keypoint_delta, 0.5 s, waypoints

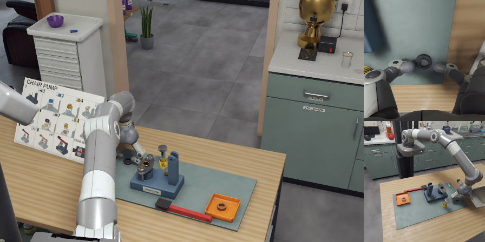R -240 1259 1608, 1 100 0, -90 1 44, 39, tips 0 -33 158, 30 125 157, 0 30 160, -30 121 160. Camera 1285, 0 55 83, 100 1 0

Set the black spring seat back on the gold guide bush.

R500507499491500505510500496t500503499i500500500m500494499r500503497
